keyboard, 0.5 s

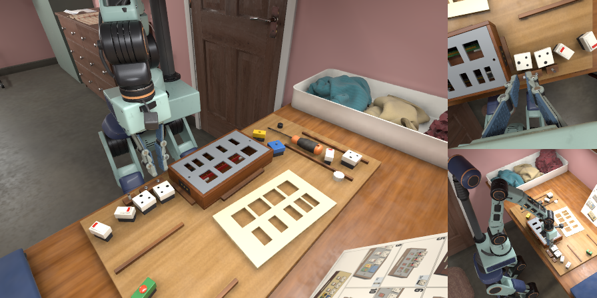R -167 394 450, 1 100 0, -73 1 -68, 17. Base. Camera 1278, -1 61 79, 100 1 0

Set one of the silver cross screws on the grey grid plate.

> a33 f13 s10
